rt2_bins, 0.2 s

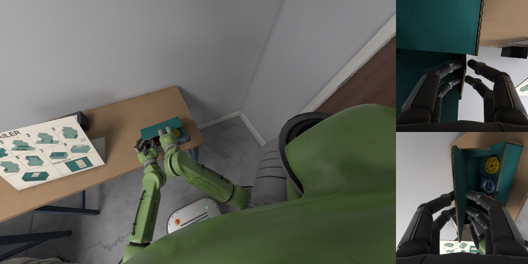R 490 -28 186, 88 1 -48, -48 0 -88, 15, tips 18 -15 147, 18 16 147, -18 16 147, -18 -16 147. L 536 86 109, 97 3 -25, -4 100 -6, 5, tips 19 17 145, 18 -4 144, -18 -8 145, -18 12 145. Base. Camera 95 -28 775, 48 -21 -85, -41 -91 0

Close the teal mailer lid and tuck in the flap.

0 128 128 128 128 128 128 237 128 127 128 128 126 128 128 126 128 128 130 128 110 128 131 128 128 128 158 128 138 129 128 110 129 128 113 128 128 138 129 128 128 128
